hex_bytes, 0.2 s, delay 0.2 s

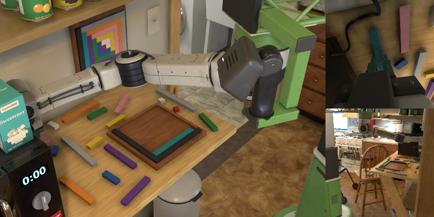R -419 903 976, 0 100 0, 67 0 74, 21. Base. Camera 1921, 0 60 80, 100 0 0

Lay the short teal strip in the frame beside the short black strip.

7FA8067C3800800800FFF800800800
